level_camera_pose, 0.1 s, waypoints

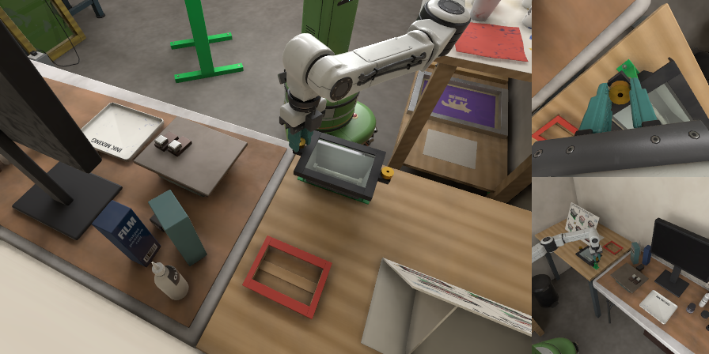R 68 555 501, 0 100 0, 80 0 60, 27. Base. Camera 692, -2 81 58, 100 3 0
R517639375500600500580500560027 B500500500

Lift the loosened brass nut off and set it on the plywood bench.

R517637375500600500580500560000
